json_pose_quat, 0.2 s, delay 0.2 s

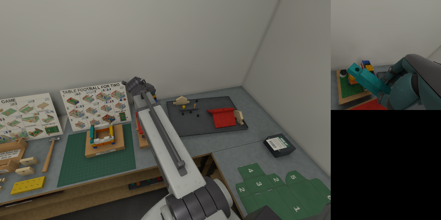R 678 -198 281, 22 0 -98, 37 -93 8, 13, tips 15 35 121, 24 63 123, 7 62 122, -8 29 64, -17 31 56. Base. Head -36 46. Camera 19 124 912, 56 -40 -72, -58 -81 0
{"arm": {"position": [0.678, -0.198, 0.281], "rotation": [0.019, 0.975, 0.192, 0.106], "gripper": 0.013, "thumb": [0.015, 0.035, 0.121], "index": [0.024, 0.063, 0.123], "middle": [0.007, 0.062, 0.122], "ring": [-0.008, 0.029, 0.064], "little": [-0.017, 0.031, 0.056]}, "base": [0.000, 0.000, 0.000], "head": [-0.622, 0.808]}

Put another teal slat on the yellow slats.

{"arm": {"position": [0.684, -0.103, 0.306], "rotation": [0.008, 0.991, 0.100, 0.088], "gripper": 0.000, "thumb": [0.016, 0.052, 0.114], "index": [0.022, 0.054, 0.120], "middle": [0.006, 0.052, 0.117], "ring": [-0.009, 0.029, 0.063], "little": [-0.016, 0.031, 0.057]}, "head": [-0.620, 0.809]}
